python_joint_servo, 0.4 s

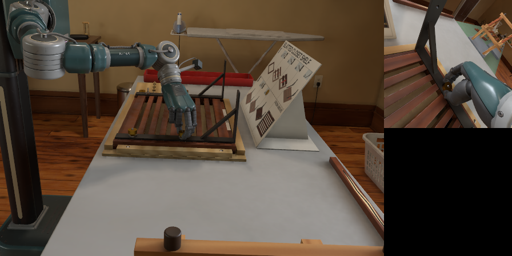R joints 74 64 -78 95 45 -89 93, 577 -401 60, 1 0 -100, 48 -88 0, 15, tips 9 33 123, 24 60 124, 6 66 126, -10 40 60, -21 39 54. Torso joints 616. Base. Camera 580 -1366 464, 2 93 -38, 100 0 5
arm.servo_j([1.286, 1.109, -1.367, 1.658, 0.790, -1.551, 1.629])
arm.gripper.move(0.015)
arm.move_thumb(0.009, 0.033, 0.123)
arm.move_index(0.024, 0.060, 0.124)
arm.move_middle(0.006, 0.066, 0.126)
arm.move_ring(-0.010, 0.040, 0.060)
arm.move_little(-0.021, 0.039, 0.054)
torso.move(0.616)
base.move(0.000, 0.000, 0.000)

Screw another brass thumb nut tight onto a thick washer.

arm.servo_j([1.286, 1.105, -1.363, 1.654, 0.792, -1.576, 1.652])
arm.gripper.move(0.000)
arm.move_thumb(0.022, 0.057, 0.114)
arm.move_index(0.021, 0.051, 0.121)
arm.move_middle(0.005, 0.048, 0.118)
arm.move_ring(-0.010, 0.041, 0.057)
arm.move_little(-0.021, 0.041, 0.051)
